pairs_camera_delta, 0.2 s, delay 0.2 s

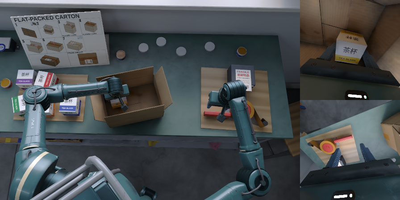R 281 27 1048, -1 29 96, -99 -12 3, 60. L -160 -15 1244, -7 19 98, -97 23 -11, 79. Base. Camera 1265, 0 -30 -95

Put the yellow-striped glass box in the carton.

R: position x=+0 y=+0 z=+0 | L: position x=+0 y=+0 z=+1 rotation rx=+0.0 ry=-0.1 rz=+0.0 grip=+7 | base forward=+0 left=+0 turn_left=+0.0
